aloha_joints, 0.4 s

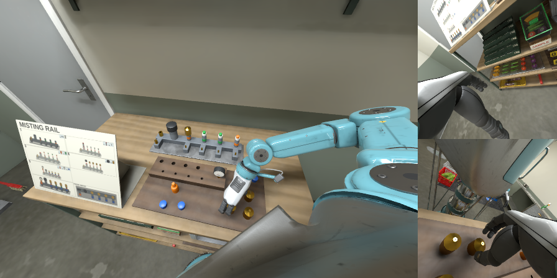R joints 57 74 -90 133 90 -47 -58, 232 -204 916, -1 0 -100, -24 97 0, 42, tips 15 18 124, 24 75 125, 7 76 125. L joints -58 35 11 112 22 -15 15, 150 400 754, 0 0 -100, -100 0 0, 96, tips 15 12 123, 21 -106 124, 4 -106 125. Torso joints 378. Base. Head -30 46. Camera 116 -40 1436, 61 -35 -71, -50 -87 0
[-1.021, 0.603, 0.193, 1.954, 0.376, -0.258, 0.259, 1.00, 0.015, 0.012, 0.123, 0.021, -0.106, 0.124, 0.004, -0.106, 0.125, 1.003, 1.298, -1.563, 2.313, 1.578, -0.821, -1.006, 0.44, 0.015, 0.018, 0.124, 0.024, 0.075, 0.125, 0.007, 0.076, 0.125, 0.378, 0.000, 0.000, 0.000, -0.520, 0.794]

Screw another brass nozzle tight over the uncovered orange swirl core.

[-1.021, 0.603, 0.193, 1.954, 0.376, -0.258, 0.259, 1.00, 0.015, 0.012, 0.123, 0.021, -0.106, 0.124, 0.004, -0.106, 0.125, 0.964, 1.268, -1.580, 2.261, 1.552, -0.785, -1.035, 0.44, 0.015, 0.018, 0.124, 0.024, 0.076, 0.125, 0.007, 0.076, 0.125, 0.378, 0.000, 0.000, 0.000, -0.520, 0.794]
